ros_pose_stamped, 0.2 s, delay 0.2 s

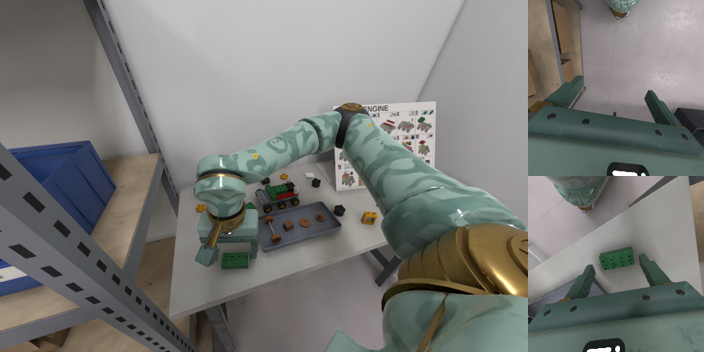R 417 -158 46, -1 0 -100, 64 76 -1, 78. L 225 463 152, 0 -1 -100, -86 50 0, 110. Base. Head -42 36. Camera 205 -58 428, 60 -54 -59, -67 -74 0
right_pose: {position: {x: 0.4172, y: -0.1585, z: 0.0461}, orientation: {x: -0.343, y: -0.939, z: 0.002, w: 0.003}}
right_gripper: {position: 0.0784}
left_pose: {position: {x: 0.2250, y: 0.4634, z: 0.1520}, orientation: {x: 0.498, y: -0.867, z: 0.002, w: 0.004}}
left_gripper: {position: 0.1100}
base: {forward: 0.0000, left: 0.0000, turn_left: 0.000}
head: {pan: -0.733, tilt: 0.627}

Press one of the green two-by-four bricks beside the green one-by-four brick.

right_pose: {position: {x: 0.4197, y: -0.1585, z: 0.0386}, orientation: {x: -0.343, y: -0.939, z: 0.002, w: 0.003}}
left_pose: {position: {x: 0.2250, y: 0.4632, z: 0.1521}, orientation: {x: 0.498, y: -0.867, z: 0.002, w: 0.004}}
head: {pan: -0.733, tilt: 0.626}
